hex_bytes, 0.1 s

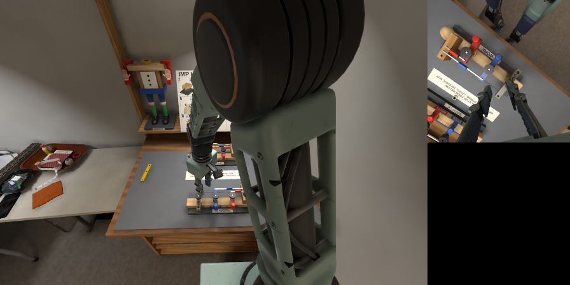R -38 578 361, 0 100 0, -58 0 -81, 37. Base. Camera 1587, 0 68 73, 100 0 0

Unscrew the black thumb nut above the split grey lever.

7E285D83A80F7EF810BB9800800800
